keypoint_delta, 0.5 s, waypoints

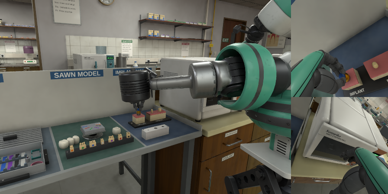R 456 78 932, 0 100 0, -14 0 99, 96, tips 15 -12 123, 21 106 124, 4 106 125, -13 107 122, -28 104 102. L -31 315 999, 1 100 -2, 62 -2 -78, 6, tips 16 -36 123, 24 -56 125, 7 -58 126, -10 -40 62, -21 -39 56. Base. Camera 411, 0 24 97, 100 -2 0

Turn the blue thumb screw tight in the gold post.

R500500500 L502499499476500502520499500t500482493i498510496m499512494r500500496l500500497 B500500500
